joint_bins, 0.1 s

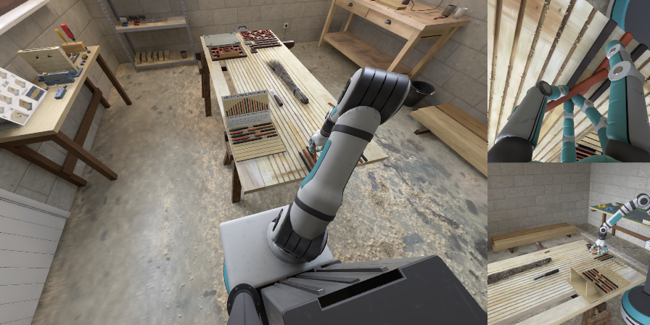R joints 44 37 102 2 38 -110, 468 -379 802, 6 -3 -100, 42 91 0, 11, tips 0 -14 146, 90 -29 145, 8 10 146, -8 10 146, -89 -29 145. Torso joints 604. Base. Head -15 56. Camera 11 166 1538, 54 -14 -83, -26 -97 0

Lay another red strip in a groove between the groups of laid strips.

136 132 122 129 129 106 0 128 128 128 128 128 128 128 128 128 128 128 128 128 128 128 128 128 128 128 128 128
